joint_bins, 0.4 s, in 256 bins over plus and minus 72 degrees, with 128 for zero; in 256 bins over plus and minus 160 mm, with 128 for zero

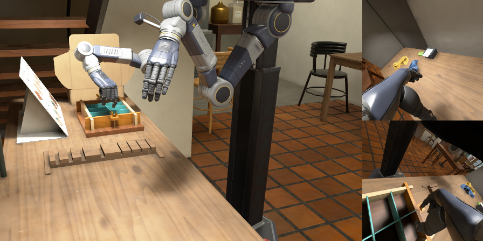R joints 52 45 -46 66 65 -115 -112, 434 -319 877, 2 0 -100, -37 93 0, 23, tips 15 20 125, 15 73 126, 6 44 74, -10 40 66, -22 39 59. L joints -13 46 6 98 -28 -111 35, 553 197 1071, 9 -12 -99, -74 -67 2, 96, tips 15 12 123, 21 -106 124, 4 -106 125, -13 -107 122, -28 -104 102. Torso joints 624. Base. Camera 1083 1002 1328, -58 -74 -34, -79 61 3

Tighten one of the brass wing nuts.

121 141 101 122 144 128 108 28 128 130 127 128 124 127 128 128 128 128 128 128 128 128 128 128 128 128 128 128 128 128 255 128 128 128 128 128 128 128 128 128 128 128 128 128 128 128 128 128 128 128
